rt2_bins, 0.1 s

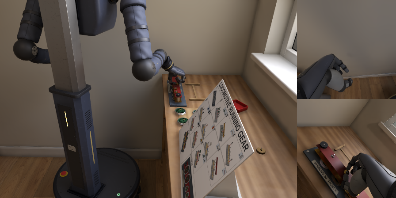R 330 -373 808, 3 -4 -100, 67 -74 5, 4, tips 18 34 106, 18 63 107, 7 44 74, -10 40 66, -21 39 59. L 204 317 749, 0 0 -100, -70 -72 0, 10, tips 15 -29 124, 15 -64 126, 6 -44 74, -10 -40 66, -22 -39 59. Base. Camera -894 -719 1418, 80 34 -49, 40 -92 1

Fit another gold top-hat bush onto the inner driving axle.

0 128 127 130 128 128 128 254 128 128 128 128 128 128 128 128 128 128 128 128 128 128 128 128 128 128 128 128 128 228 128 128 128 128 128 128 128 128 128 128 128 128 128 128 128 128 128 128
